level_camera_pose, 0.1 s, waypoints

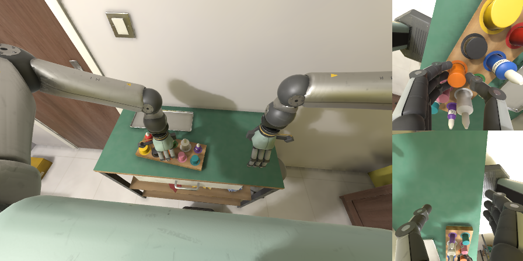R 236 551 269, 0 100 -1, -9 -1 -100, 105, tips 0 -62 145, 23 60 147, 0 60 147, -23 60 147. L -132 622 299, 1 100 0, -25 1 97, 30, tips 0 24 145, 23 -19 146, 0 -24 147, -23 -19 146. Base. Head 5 56. Camera 1493, 0 83 56, 100 0 0
R559638317500600499491499400105t500500500i500500500m500500500r500500500 L467656325501600500475501597030t500500500i500500500m500500500r500500500 B500500500 E500500

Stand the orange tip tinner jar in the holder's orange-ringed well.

L467659325501600500476500597016t500496499m500508498 E497499
